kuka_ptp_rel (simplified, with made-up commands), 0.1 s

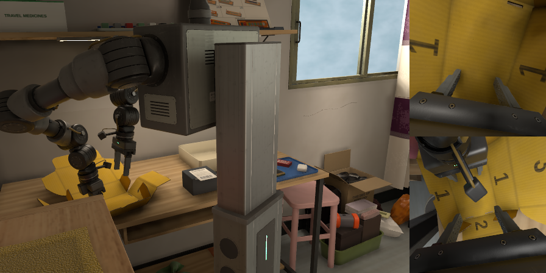R joints 80 0 -106 97 -65 -17 106, 431 40 137, 7 17 -98, 98 -21 3, 70. L joints 71 24 -115 93 -50 -14 55, 441 149 22, -3 -17 -99, -99 17 0, 72. Torso joints 821. Base. Camera -579 758 593, 61 -74 -27, -78 -63 -3

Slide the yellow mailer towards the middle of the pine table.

R: PTP_REL {A1 -2.56, A2 -1.06, A3 -1.18, A4 -3.79, A5 2.02, A6 -0.91, A7 -2.90}
L: PTP_REL {A1 -0.24, A2 0.01, A3 -0.05, A4 -0.27, A5 0.23, A6 -0.04, A7 -0.30}
